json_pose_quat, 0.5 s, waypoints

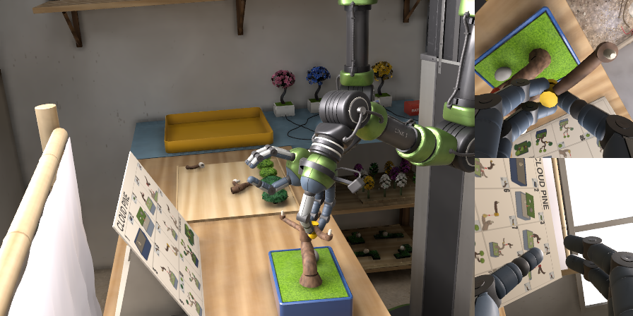R 536 13 250, 99 -11 9, -9 -5 99, 22, tips 0 -20 145, 12 19 147, -12 19 147. L 527 243 210, 8 -14 -99, 87 49 0, 1, tips 0 10 143, 12 -13 146, -12 -3 143. Base. Camera 1070 1118 734, -38 -86 -34, -90 43 -6
{"right": {"position": [0.536, 0.013, 0.250], "rotation": [0.536, 0.516, 0.436, 0.507], "gripper": 0.022, "thumb": [0.000, -0.020, 0.145], "index": [0.012, 0.019, 0.147], "middle": [-0.012, 0.019, 0.147]}, "left": {"position": [0.527, 0.243, 0.210], "rotation": [0.070, 0.502, 0.861, -0.040], "gripper": 0.001, "thumb": [0.000, 0.010, 0.143], "index": [0.012, -0.013, 0.146], "middle": [-0.012, -0.003, 0.143]}, "base": [0.000, 0.000, 0.000]}

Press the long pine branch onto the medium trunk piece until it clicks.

{"right": {"position": [0.536, 0.013, 0.249], "index": [0.012, 0.018, 0.147], "middle": [-0.012, 0.020, 0.146]}, "left": {"position": [0.525, 0.243, 0.212], "rotation": [0.070, 0.502, 0.861, -0.041], "gripper": 0.000, "thumb": [0.000, -0.023, 0.121], "index": [0.012, 0.020, 0.127], "middle": [-0.012, 0.018, 0.130]}}
